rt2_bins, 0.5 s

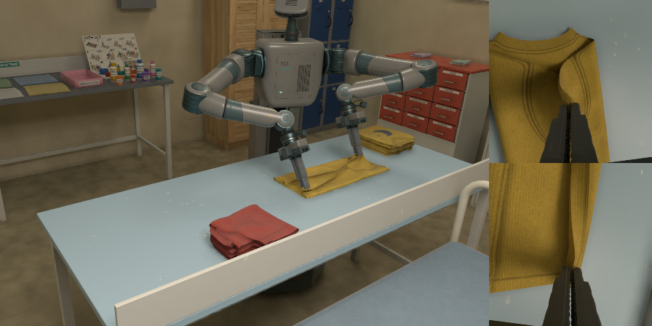R 657 -152 35, 53 19 -83, 78 28 56, 4. L 483 161 73, 42 14 -90, 85 30 44, 3. Base. Camera 2082 -823 779, -88 27 -39, 28 96 3

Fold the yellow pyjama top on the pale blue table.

0 124 127 121 134 111 128 255 120 125 106 132 115 128 255 128 128 128
